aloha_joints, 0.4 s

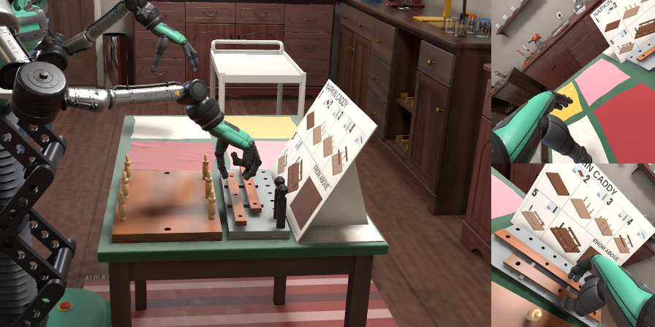R joints 38 45 -48 88 34 -56 38, 549 -260 857, 0 0 -100, 100 -2 0, 33, tips 15 23 124, 23 70 126, 7 72 125, -9 40 66, -21 39 60. L joints 7 34 -1 129 28 -91 21, 417 263 991, 1 0 -100, -100 0 -1, 96, tips 15 12 123, 21 -106 124, 4 -106 125, -13 -107 122, -28 -104 102. Torso joints 325. Base. Camera 385 -1682 1406, 12 93 -34, 99 -12 3
[0.120, 0.590, -0.013, 2.249, 0.486, -1.589, 0.368, 1.00, 0.015, 0.012, 0.123, 0.021, -0.106, 0.124, 0.004, -0.106, 0.125, -0.013, -0.107, 0.122, -0.028, -0.104, 0.102, 0.669, 0.792, -0.841, 1.531, 0.592, -0.979, 0.659, 0.35, 0.015, 0.023, 0.124, 0.023, 0.070, 0.126, 0.007, 0.072, 0.125, -0.009, 0.040, 0.066, -0.021, 0.039, 0.060, 0.325, 0.000, 0.000, 0.000]

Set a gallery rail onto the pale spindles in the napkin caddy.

[0.122, 0.591, -0.013, 2.251, 0.487, -1.592, 0.369, 1.00, 0.015, 0.012, 0.123, 0.021, -0.106, 0.124, 0.004, -0.106, 0.125, -0.013, -0.107, 0.122, -0.028, -0.104, 0.102, 0.673, 0.790, -0.874, 1.503, 0.583, -0.940, 0.677, 0.21, 0.016, 0.033, 0.122, 0.023, 0.065, 0.124, 0.007, 0.065, 0.124, -0.010, 0.040, 0.064, -0.021, 0.039, 0.058, 0.324, 0.000, 0.000, 0.000]
